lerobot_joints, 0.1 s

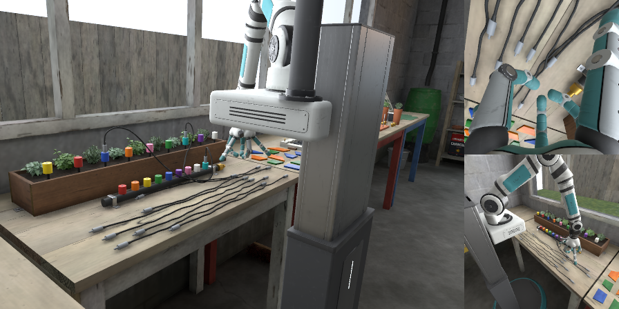R joints 38 49 112 0 20 -17, 424 -288 83, -1 0 -100, 93 -37 -1, 21, tips 0 -19 132, 111 -36 131, 11 15 133, -11 15 133, -113 -37 129. Torso joints 872. Base. Camera -385 826 455, 59 -77 -25, -78 -62 5
{"j1.pos": 38.4, "j2.pos": 48.7, "j3.pos": 111.5, "j4.pos": 0.1, "j5.pos": 20.1, "j6.pos": -16.8, "grip.pos": 13, "thumb_x.pos": 0.0, "thumb_y.pos": -18.7, "thumb_z.pos": 132.4, "index_x.pos": 111.2, "index_y.pos": -35.9, "index_z.pos": 130.8, "middle_x.pos": 10.9, "middle_y.pos": 15.1, "middle_z.pos": 132.7, "ring_x.pos": -10.9, "ring_y.pos": 15.0, "ring_z.pos": 132.7, "little_x.pos": -113.0, "little_y.pos": -36.6, "little_z.pos": 129.1, "t1.pos": 871.5, "forward.pos": 0.0, "left.pos": 0.0, "turn_left.pos": 0.0}

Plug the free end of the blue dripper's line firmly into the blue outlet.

{"j1.pos": 38.9, "j2.pos": 52.3, "j3.pos": 109.9, "j4.pos": -0.3, "j5.pos": 17.9, "j6.pos": -16.8, "grip.pos": 14, "thumb_x.pos": 0.0, "thumb_y.pos": -18.7, "thumb_z.pos": 133.0, "index_x.pos": 113.9, "index_y.pos": -36.6, "index_z.pos": 128.0, "middle_x.pos": 10.6, "middle_y.pos": 15.4, "middle_z.pos": 132.3, "ring_x.pos": -10.8, "ring_y.pos": 14.7, "ring_z.pos": 132.5, "little_x.pos": -112.5, "little_y.pos": -37.0, "little_z.pos": 129.4, "t1.pos": 871.6, "forward.pos": -0.1, "left.pos": 0.0, "turn_left.pos": 0.0}
